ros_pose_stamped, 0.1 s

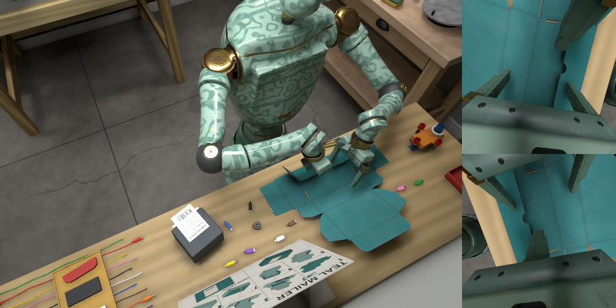R 454 -46 60, 18 30 -94, 98 -5 17, 0. L 479 30 48, 17 -36 -92, -98 2 -19, 110. Base. Camera 814 -539 1027, -49 22 -84, 44 90 -2
right_pose: {position: {x: 0.4539, y: -0.0459, z: 0.0597}, orientation: {x: -0.704, y: -0.688, z: -0.171, w: 0.047}}
right_gripper: {position: 0.0000}
left_pose: {position: {x: 0.4790, y: 0.0304, z: 0.0475}, orientation: {x: 0.674, y: -0.711, z: 0.192, w: 0.065}}
left_gripper: {position: 0.1099}
base: {forward: 0.0000, left: 0.0000, turn_left: 0.000}

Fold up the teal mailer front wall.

right_pose: {position: {x: 0.4262, y: -0.0398, z: 0.0599}, orientation: {x: -0.692, y: -0.695, z: -0.189, w: 0.048}}
left_pose: {position: {x: 0.4792, y: 0.0291, z: 0.0431}, orientation: {x: 0.673, y: -0.710, z: 0.196, w: 0.060}}
left_gripper: {position: 0.1100}
base: {forward: 0.0000, left: 0.0001, turn_left: 0.000}
